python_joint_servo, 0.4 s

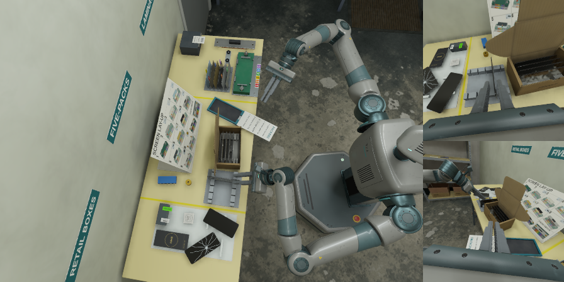R joints 79 87 -54 122 -63 53 -15, 533 -331 227, 56 67 -50, 77 -64 0, 6. L joints 80 21 -68 113 -137 96 67, 695 8 100, 71 -15 -69, -21 -98 0, 22. Torso joints 503. Base. Camera 734 263 1360, 5 -34 -94, -100 6 -7
right.servo_j([1.381, 1.519, -0.939, 2.137, -1.100, 0.918, -0.257])
right.gripper.move(0.006)
left.servo_j([1.402, 0.362, -1.179, 1.971, -2.384, 1.679, 1.167])
left.gripper.move(0.022)
torso.move(0.503)
base.move(0.000, 0.000, 0.000)

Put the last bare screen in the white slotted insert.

right.gripper.move(0.008)
left.servo_j([1.379, 0.351, -1.198, 1.913, -2.420, 1.633, 1.147])
